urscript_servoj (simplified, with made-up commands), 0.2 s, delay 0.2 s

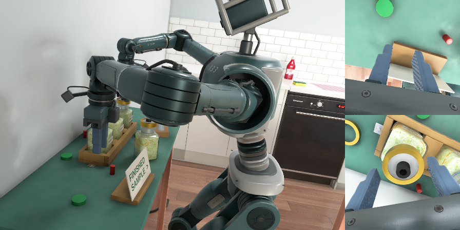R joints 114 41 -112 99 -73 82 18, 471 -189 167, 0 0 -100, -59 81 0, 69. L joints 114 64 -110 118 -80 86 -128, 393 273 151, 0 0 -100, 0 -100 0, 30. Torso joints 363. Base. Camera 145 936 485, 9 -95 -31, -98 -13 11
right: servoj([1.9878, 0.7116, -1.9495, 1.7312, -1.2804, 1.4285, 0.3060])
right: rq_move(95)
left: servoj([1.9813, 1.1109, -1.9156, 2.0586, -1.3971, 1.5081, -2.2326])
left: rq_move(185)
set_torso([0.363])
set_base([0.000, 0.000, 0.0000])

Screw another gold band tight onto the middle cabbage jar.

right: servoj([2.0103, 0.7650, -1.9100, 1.6794, -1.2627, 1.5173, -0.1821])
right: rq_move(83)
left: servoj([1.9803, 1.1113, -1.9163, 2.0588, -1.3983, 1.5069, -2.2328])
set_base([0.000, 0.000, -0.0001])
